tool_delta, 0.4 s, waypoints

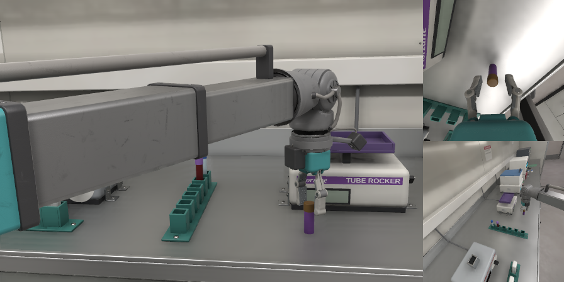R 159 285 737, 1 100 0, 39 0 -92, 40. Camera 1237, -1 22 97, 100 4 0

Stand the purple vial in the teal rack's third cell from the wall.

R500500500500501500475
